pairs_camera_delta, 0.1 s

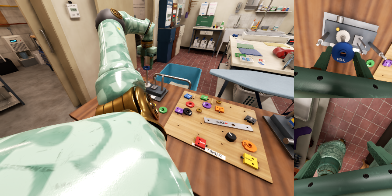R 389 437 -66, 0 78 62, 12 62 -78, 110. L -1 -205 716, 0 79 62, 86 32 -41, 51. Base. Head 83 38. Camera 476, 0 -78 -62

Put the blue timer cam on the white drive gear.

R: position x=+0 y=+0 z=+0 | L: position x=+0 y=+12 z=+10 rotation rx=+1.5 ry=+0.4 rz=-0.6 grip=-4 | base forward=+0 left=+0 turn_left=+0.0 | head pan=-0.1 tilt=+0.0
